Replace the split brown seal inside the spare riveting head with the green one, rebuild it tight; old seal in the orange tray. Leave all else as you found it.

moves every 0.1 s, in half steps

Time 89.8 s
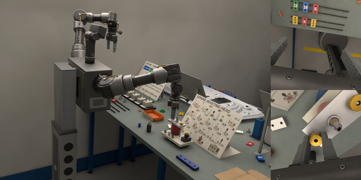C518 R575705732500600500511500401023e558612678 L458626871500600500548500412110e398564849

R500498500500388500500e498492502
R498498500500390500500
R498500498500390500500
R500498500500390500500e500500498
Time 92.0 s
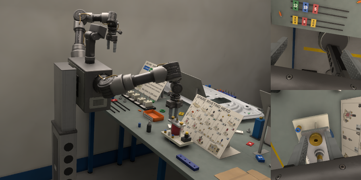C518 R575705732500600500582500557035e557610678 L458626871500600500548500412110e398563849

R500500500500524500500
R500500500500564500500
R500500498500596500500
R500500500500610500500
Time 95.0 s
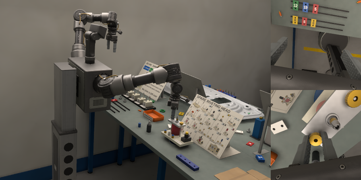C518 R575705732500600500502500400023e558612678 L458626871500600500548500412110e398563849

R500498500500390500500
R500498500500390500500e500502498
R500498500500388500500
R500500500502390500500e500500496
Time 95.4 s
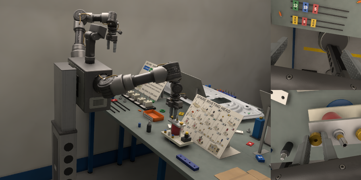C518 R575705732500600499565500424023e557611678 L458626871500600500548500412110e398564849

R500498500502390500500e502504496
R500498500500388500500
R500498500500390500500e500500500
R500498500500390500500e500502500
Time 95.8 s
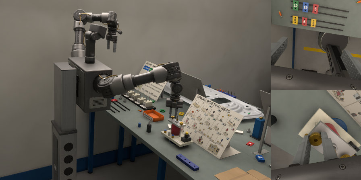C518 R575705732500600500600500492023e557610678 L458626871500600500548500412110e398563849

R500498500500390500500
R500500500500396500500
R500498500500434500500
R500500500500474500500
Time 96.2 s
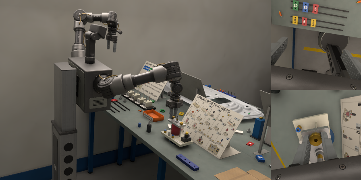C518 R575704732500600500582500557023e557610678 L458626871500600500548500412110e398564849

hold
hold
R500498500500500500500
R498500500
R498502500
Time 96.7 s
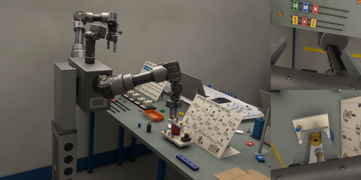C518 R575704732500600500582500557023e557610678 L458626871500600500548500412110e398564849

R498504500500500500512
hold
hold
hold
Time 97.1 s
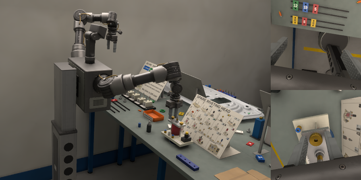C518 R575705732500600500582500557035e557610678 L458626871500600500548500412110e398564849

R500500500500524500500
R502500500500564500500
R502500498500598500500
R500500498500608500500e503510496
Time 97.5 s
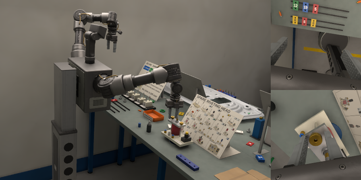C518 R575705732500600500599500512035e558612678 L458626871500600500548500412110e398564849

R500500500500610500500
R500498500500610500500
R500500500500610500500
R500500500500612500500
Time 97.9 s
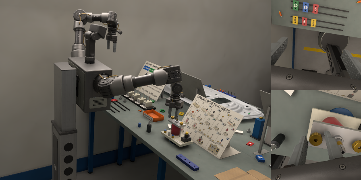C518 R575705732500600500585500447035e559615677 L458626871500600500548500412110e398563849

R500500500500612500500e503512496
R500500500500610500500e498494502
R498500500500610500500
R498500500500612500500e500502500
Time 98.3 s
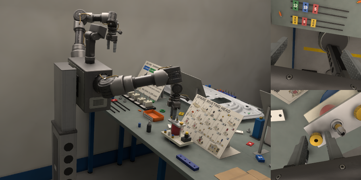C518 R575705732500600500513500401035e559616676 L458626871500600500548500412110e398563849

R500500498500612500500e498494504
R502500500500610500500
R500500500500610500500e500500502
R500500498500612500500
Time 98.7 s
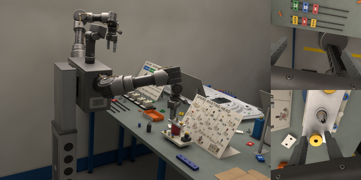C518 R575705732500600500447500415035e559616676 L458626871500600500548500412110e398563849

R500498500500588500483e500500502
R500500500500546500500
hold
hold
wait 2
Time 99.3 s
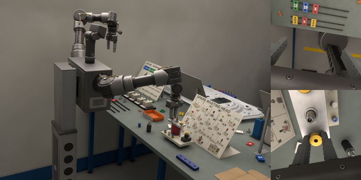C518 R575705732500600500418500443023e559616676 L458626871500600500548500412110e398563849

hold
hold
R500500500500458500500
R500500500500414500500
R500500500500390500500e495482507
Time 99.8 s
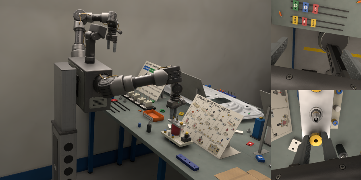C518 R575705732500600500438500422023e559615676 L458626871500600500548500412110e398563849

R500498500500388500500
R498498500500390500500
R500498500500390500500
R500498500500388500500
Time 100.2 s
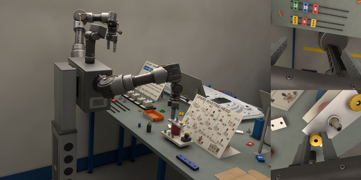C518 R575705732500600500501500400023e558612678 L458626871500600500548500412110e398563849

R500498500500390500500
R498498500500390500500e498496500
R498498500500390500500
R500500500500390500500e500500498
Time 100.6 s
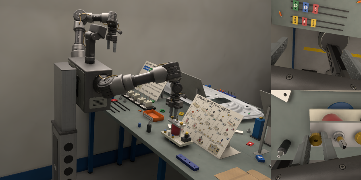C518 R575705732500600500578500437023e557610678 L458626871500600500548500412110e398564849

R500498500500388500500
R500498498500388500500
R500498500500388500500e502504496
R500498500500390500500
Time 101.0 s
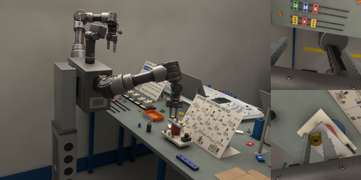C518 R575704732500600500599500512023e557610678 L458626871500600500548500412110e398563849

R500500500500398502500
R500498500500432500500
R498500500500472500500
hold
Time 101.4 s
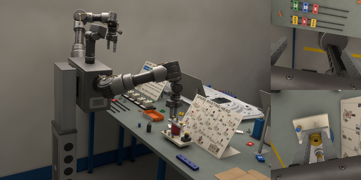C518 R575704732500600500582500557023e557609678 L458626871500600500548500412110e398563849

hold
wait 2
R500502500500500500512
R500504500
hold
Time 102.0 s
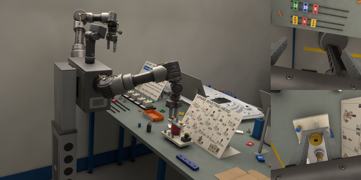C518 R575705732500600500582500558035e557610679 L458626871500600500548500412110e398563849

hold
R500498498500508500500
R500498498500544500500
R500500500500584500500
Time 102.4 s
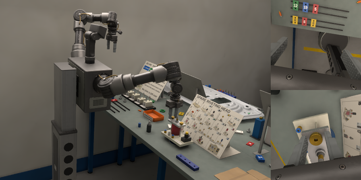C518 R575705732500600500588500548035e557610678 L458626871500600500548500412110e398563849

R500502500500606500500
R500500500500610500500
R500500500500610500500
R500500500500612500500
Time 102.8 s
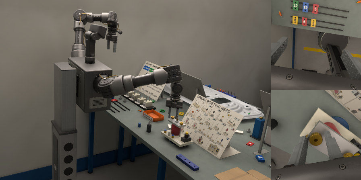C518 R575705732500600500599500484035e558614677 L458626871500600500548500412110e398563849

R500500500500612500500
R500500500500610500500e502506498
R500500500500610500500e498492502
R500500500498610500500
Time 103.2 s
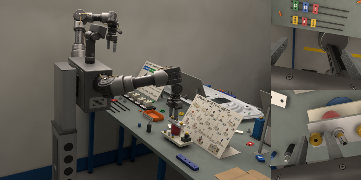C518 R575705732500600500550500413035e559616676 L458626871500600500548500412110e398563849

R500500500500612500500e500502504
R500500500500610500500e498494502
R500500500500612500500
R500500500500610500500e502506498
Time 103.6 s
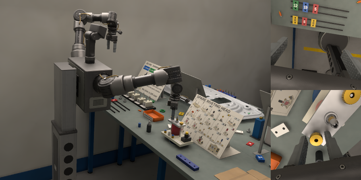C518 R575705732500600500474500403035e559615676 L458626871500600500548500412110e398563849

R500500498500612500500e500500498
R500500500500604500483e497490504
R498500500500566500500
R498500500498528500500
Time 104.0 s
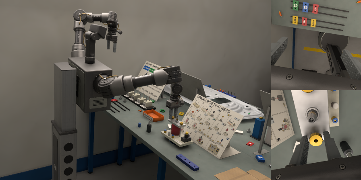C518 R575705732500600500421500438031e559615676 L458626871500600500548500412110e398564849

R500498500
R500500500500500500500
hold
hold
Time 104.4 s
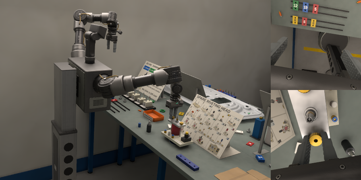C518 R575705732500600500418500443023e559615677 L458626871500600500548500412110e398564849

hold
R500498500500456500500
R500498500500412500500
R500498500500390500500e495482507
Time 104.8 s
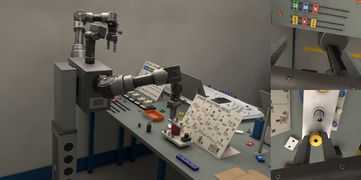C518 R575705732500600500446500416023e558614677 L458626871500600500548500412110e398564849

R500498500500390500500
R500498500500390500500
R500498500500390500500
R500498500500390500500
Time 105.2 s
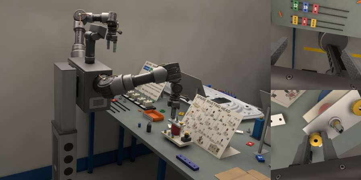C518 R575705732500600500521500402023e557611678 L458626871500600500548500412110e398564849

R500498500500390500500e500498498
R500498500500390500500
R500500500500388500500
R500498500500390500500e500500498
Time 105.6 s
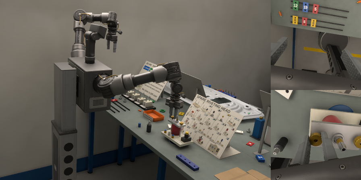C518 R575705732500600499584500446023e557610679 L458626871500600500548500412110e398563849

R500498500500390500500
R500498500500388502500e502504496
R500498500500388502500
R500500500500390500500
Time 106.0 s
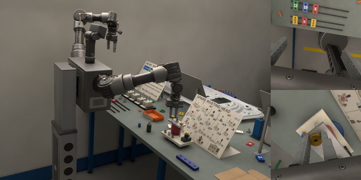C518 R575704732500600500599500511023e557610678 L458626871500600500548500412110e398563849

R500498500502396500500
R498498500500432500500
R498498500500474500500
hold
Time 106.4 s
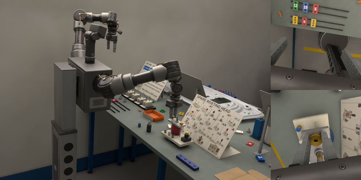C518 R575704732500600500582500557023e557609679 L458626871500600500548500412110e398563849

R500500500
hold
R500502500500500500500
R500504500e503512496
R500504500500500500512e505514495
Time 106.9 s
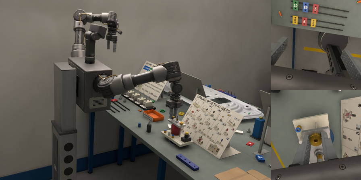C518 R575705732500600500582500557023e557610679 L458626871500600500548500412110e398563849

hold
hold
hold
R498500500500524500500
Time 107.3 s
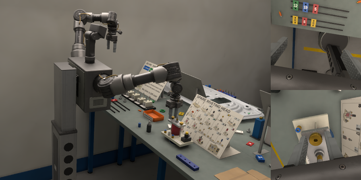C518 R575705732500600500582500557035e557611678 L458626871500600500548500412110e398563849

R500500498500564500500
R500500498500596500500
R500500500500610500500
R500500500500610500500
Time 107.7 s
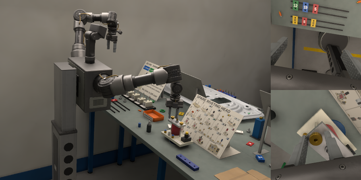C518 R575705732500600500600500503035e558613677 L458626871500600500548500412110e398563849

R500500500500612500500e503514496
R500500500500610500500
R500500500500612500500e500502502
R500500500500612500500e498494502
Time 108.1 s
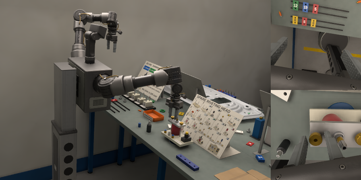C518 R575705732500600500573500431035e559616676 L458626871500600500548500412110e398563849

R500500500500612500500
R500500500500612500500e502506498
R500500500500612500500e498494502
R500500500500610500500
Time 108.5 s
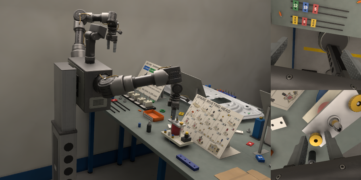C518 R575705732500600500492500400035e559615676 L458626871500600500548500412110e398563849

R498500500500610500500
R500500500500610500500e500500500
R500500500500610500500e497488506
R500500500498588500483
